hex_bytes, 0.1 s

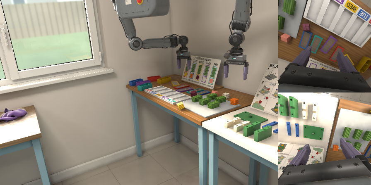R 510 358 1274, 0 100 0, -73 0 68, 94. L 315 393 1788, 0 100 0, -68 0 73, 82. Base. Camera 1400, -3 30 95, 100 9 0

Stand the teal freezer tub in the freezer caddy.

8008008008008008000008518C88998077FC9AB3BE800800800
